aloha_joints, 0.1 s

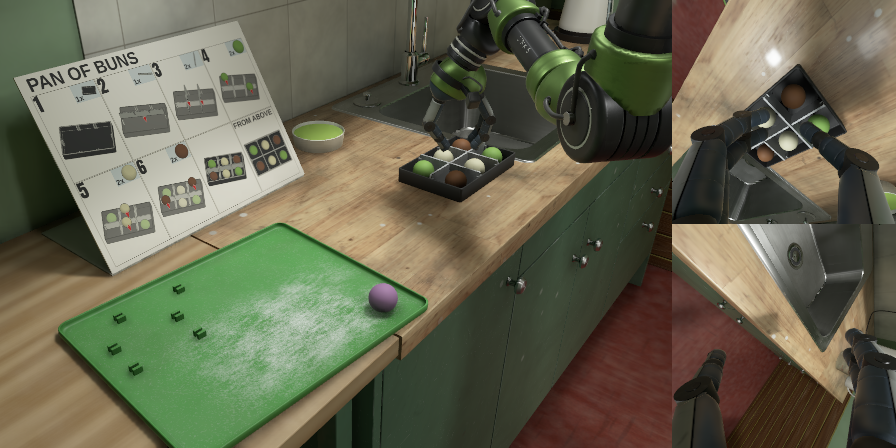R joints 11 -5 113 0 -109 -1, 508 -299 128, 63 -11 -77, 76 -13 64, 126, tips 0 -75 146, 12 74 147, -12 74 147. L joints -15 2 103 -31 -93 -98, 500 141 94, 7 -18 -98, 36 92 -14, 33, tips 0 26 145, 12 -24 146, -12 -25 146. Torso joints 818. Base. Camera -366 783 540, 78 -37 -50, -43 -90 -1
[-0.270, 0.030, 1.791, -0.540, -1.625, -1.702, 0.26, 0.000, 0.026, 0.145, 0.012, -0.024, 0.146, -0.012, -0.025, 0.146, 0.183, -0.082, 1.976, -0.001, -1.894, -0.010, 1.00, 0.000, -0.075, 0.146, 0.012, 0.074, 0.147, -0.012, 0.074, 0.147, 0.818, 0.000, 0.000, 0.000]

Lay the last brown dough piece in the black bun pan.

[-0.295, -0.046, 1.922, -0.535, -1.530, -1.613, 0.26, 0.000, 0.025, 0.145, 0.012, -0.024, 0.146, -0.012, -0.024, 0.146, 0.183, -0.081, 1.974, -0.001, -1.894, -0.009, 1.00, 0.000, -0.075, 0.146, 0.012, 0.074, 0.147, -0.012, 0.074, 0.147, 0.818, 0.000, 0.000, 0.000]
